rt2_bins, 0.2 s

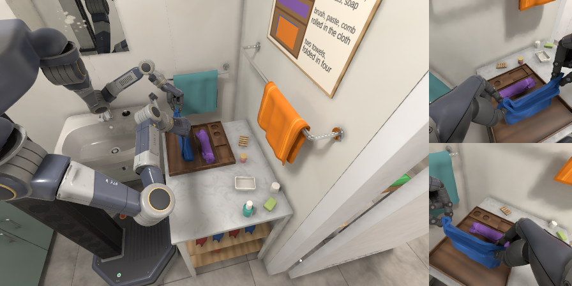R 423 136 213, -8 38 -92, 100 8 -6, 0, tips 13 38 125, 20 52 126, 7 45 63, -10 43 56, -22 42 50. L 424 290 213, -7 -39 -92, -100 7 5, 0, tips 12 -38 123, 17 -56 125, 7 -45 63, -10 -43 56, -22 -42 51. Base. Camera 429 -530 850, 15 66 -74, 97 -23 -1

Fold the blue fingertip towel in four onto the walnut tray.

0 121 128 119 128 131 128 255 128 128 128 128 128 128 128 128 128 128 128 128 128 128 128 121 128 120 128 128 128 255 128 128 128 128 128 128 128 128 128 128 128 128 128 128 128 128 128 128
